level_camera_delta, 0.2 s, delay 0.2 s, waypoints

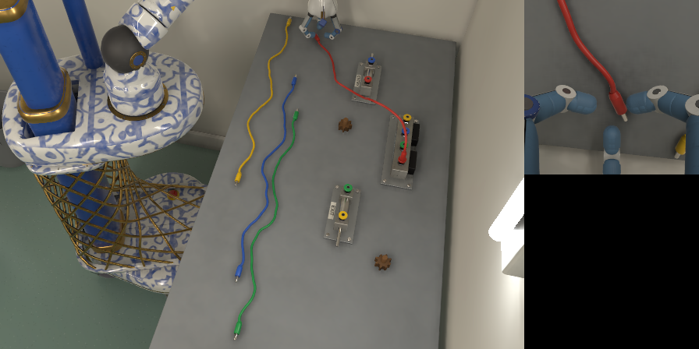R 179 1151 1351, 0 100 -1, -83 0 56, 33, tips 0 -24 133, 21 12 133, -21 12 133. Base. Camera 1174, 0 82 58, 100 0 0

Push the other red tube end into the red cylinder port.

R501525498500498500501t500500500i500500500m500500500 B500500500
